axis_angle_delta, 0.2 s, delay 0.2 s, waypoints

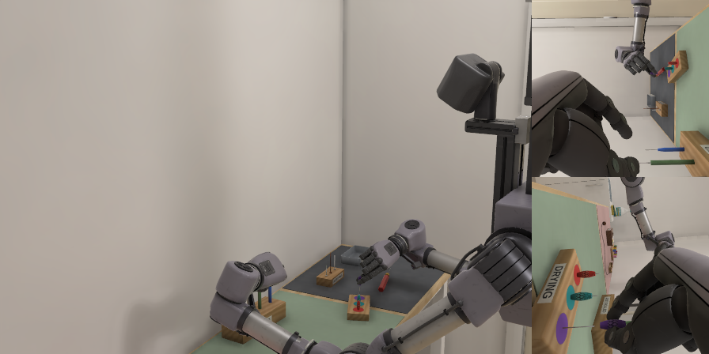R 574 -258 81, 64 47 -60, -37 88 30, 0, tips 14 36 124, 21 56 125, 5 44 68, -12 41 60, -27 39 54. L 627 148 196, 64 -55 -54, 48 83 -27, 10, tips 15 -29 125, 22 -64 126, 5 -44 74, -11 -40 66, -27 -37 59. Base. Camera -328 1512 882, 55 -80 -24, -82 -57 -2

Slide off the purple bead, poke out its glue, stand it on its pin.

right position: 0.1 0.0 -0.5; thumb: 0.1 0.7 -0.2; index: -0.1 -0.6 -0.2; middle: 0.0 0.0 0.0; ring: 0.0 0.0 0.0; little: 0.0 0.0 0.1
left position: 0.0 -0.1 0.0; gripper: 1.0; thumb: 0.0 0.1 0.0; index: 0.0 0.0 0.0; middle: 0.0 0.0 0.0; ring: 0.0 0.0 0.0; little: 0.0 0.0 0.0
base: 0.0 0.0 0.0
